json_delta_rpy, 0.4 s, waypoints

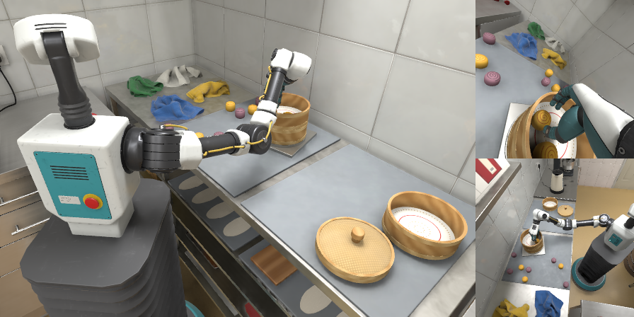R 565 -479 198, 8 4 -100, 85 52 9, 41, tips 15 17 125, 24 73 126, 6 73 126, -10 42 58, -22 41 53. Base. Camera -638 -423 759, 81 6 -58, 8 -100 1

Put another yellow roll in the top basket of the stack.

{"arm": {"position": {"x": -1.7, "y": 41.7, "z": 24.3}, "rotation": {"roll": -2.8, "pitch": -0.9, "yaw": 1.6}, "grip": 0.62, "thumb": {"thumb_x": 0.0, "thumb_y": -7.1, "thumb_z": -0.9}, "index": {"index_x": 0.0, "index_y": 11.0, "index_z": 0.0}, "middle": {"middle_x": 0.1, "middle_y": 11.4, "middle_z": 0.0}, "ring": {"ring_x": 0.1, "ring_y": -0.2, "ring_z": 5.0}, "little": {"little_x": 0.7, "little_y": -2.0, "little_z": 4.5}}, "base": {"forward": -0.1, "left": 0.1, "turn_left": 0.0}}
